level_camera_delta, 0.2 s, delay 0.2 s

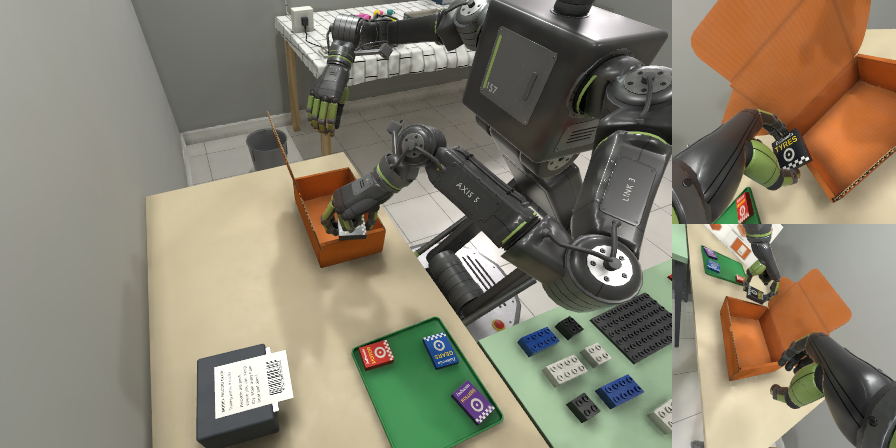R -4 461 765, -5 99 -13, -37 -14 -92, 30, tips 15 24 125, 21 69 125, 4 69 126, -12 70 122, -27 72 109. L 34 515 480, 0 100 0, 100 0 10, 51, tips 15 -13 124, 24 -79 125, 7 -80 125, -10 -42 56, -22 -42 51. Base. Camera 1415, 0 73 69, 100 -1 0

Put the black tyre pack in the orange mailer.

R500500501500500500499t500500500i500500500r500500500l500500500 L465516605500477499485t501485498i499508499m500507499r500501501l500500500 B500500500
